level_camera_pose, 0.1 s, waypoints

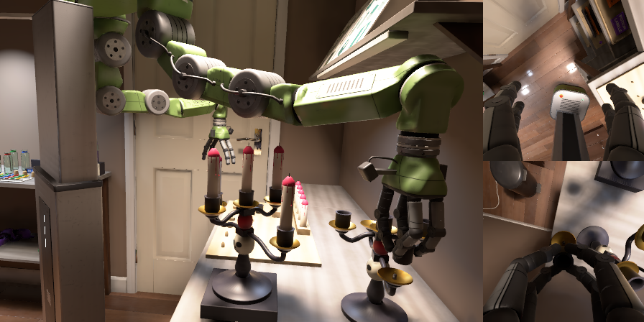R 272 215 508, 0 100 0, -19 0 98, 5, tips 19 -11 146, 18 10 146, -18 10 146, -18 -10 146. L -93 251 1480, 0 100 0, 77 0 -64, 126, tips 18 74 147, 18 -74 147, -18 -74 147, -18 74 147. Base. Camera 1217, 1 17 99, 100 -4 0
R568554377500600500481500598005t500500500i500500500m500500500r500500500 L477563620500600500577500436126t500500500i500500500m500500500r500500500 B500500500

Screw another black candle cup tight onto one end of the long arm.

R566556377500600500482500598000t500503499i502495498m502497499r502504499
